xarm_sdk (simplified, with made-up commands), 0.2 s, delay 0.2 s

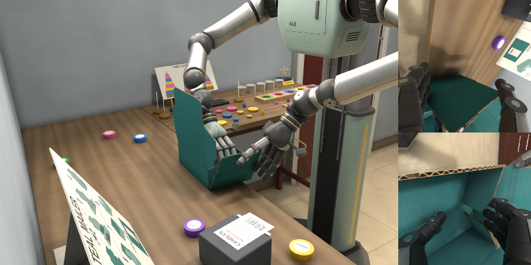R 522 81 44, 3 61 -79, 3 79 61, 62, tips 0 -41 145, 23 40 147, 0 39 146, -23 40 147. L 505 219 100, 67 -15 -73, 73 28 62, 114, tips 0 64 149, 23 -67 149, 0 -68 149, -23 -67 149. Base. Camera 1042 947 566, -42 -83 -37, -88 47 -5
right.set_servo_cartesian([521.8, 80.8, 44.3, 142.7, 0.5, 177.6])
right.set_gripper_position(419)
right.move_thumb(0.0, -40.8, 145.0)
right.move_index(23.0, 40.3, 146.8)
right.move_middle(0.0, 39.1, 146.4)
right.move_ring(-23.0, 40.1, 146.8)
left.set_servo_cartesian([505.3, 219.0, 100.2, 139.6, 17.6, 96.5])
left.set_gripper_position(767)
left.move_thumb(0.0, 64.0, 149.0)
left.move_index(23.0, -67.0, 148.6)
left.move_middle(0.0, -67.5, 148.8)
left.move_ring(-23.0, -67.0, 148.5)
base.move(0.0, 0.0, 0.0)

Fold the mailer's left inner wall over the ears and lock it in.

right.set_servo_cartesian([520.8, 73.8, 42.7, 137.5, 0.3, 177.5])
right.set_gripper_position(529)
right.move_thumb(0.0, -52.1, 144.4)
right.move_index(23.0, 47.2, 145.9)
right.move_middle(0.0, 43.1, 146.4)
right.move_ring(-23.0, 47.1, 146.0)
left.set_servo_cartesian([513.4, 198.5, 103.2, 141.2, 13.8, 86.3])
left.set_gripper_position(544)
left.move_thumb(0.0, 41.9, 150.8)
left.move_index(23.0, -55.4, 150.7)
left.move_middle(0.0, -56.0, 150.9)
left.move_ring(-23.0, -54.7, 150.1)
base.move(-0.1, -0.2, 0.0)
